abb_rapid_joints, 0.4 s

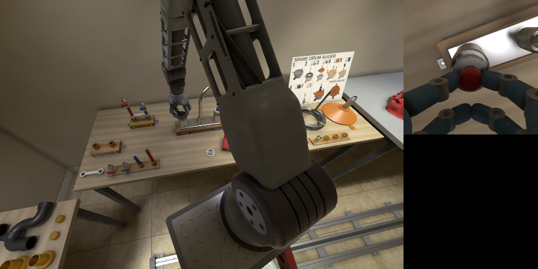R joints 0 45 107 0 28 125, 740 -5 142, -1 0 -100, -58 -81 0, 18, tips 18 -17 146, 18 17 146, -18 6 142, -18 -5 142. Torso joints 538. Base. Head -28 54. Camera 199 156 721, 53 -27 -81, -46 -89 0
MoveAbsJ [0.5,45.2,107.4,-0.1,27.7,125.4], vmax, fine, tool0;
g_MoveTo 17.9;
Set_thumb [18.2,-16.8,146.1];
Set_index [18.4,17.1,145.7];
Set_middle [-18.4,6.2,141.9];
Set_ring [-18.4,-5.4,142.3];
Set_torso [537.9];
Set_base [0.0,0.0,0.0];
Set_head [-27.6,53.6];

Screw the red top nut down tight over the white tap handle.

MoveAbsJ [-0.2,45.9,105.6,0.1,28.6,164.1], vmax, fine, tool0;
g_MoveTo 3.3;
Set_thumb [18.4,-2.6,140.2];
Set_index [18.4,-2.6,137.6];
Set_middle [-18.4,-2.0,137.3];
Set_ring [-18.4,3.3,137.9];
Set_base [0.0,0.1,0.0];
Set_head [-27.7,53.6];
